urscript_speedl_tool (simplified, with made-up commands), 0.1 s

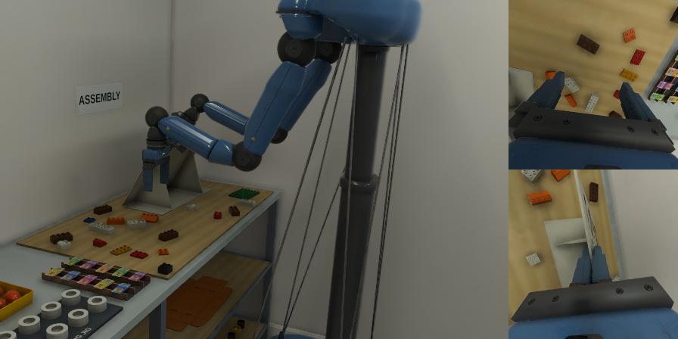R -324 437 1984, -56 83 -9, -80 -50 35, 7. L -300 485 1633, 0 100 0, -33 0 -94, 94. Base. Camera 690, 1 25 97, 100 -6 0

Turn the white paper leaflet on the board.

right: speedl(in_tool([0.042, 0.028, 0.030, -0.11, -0.20, 0.34]), a=5)
right: rq_move(255)
left: speedl(in_tool([0.000, 0.000, 0.000, 0.00, 0.00, 0.00]), a=5)
left: rq_move(0)
set_base([0.000, 0.000, 0.00])
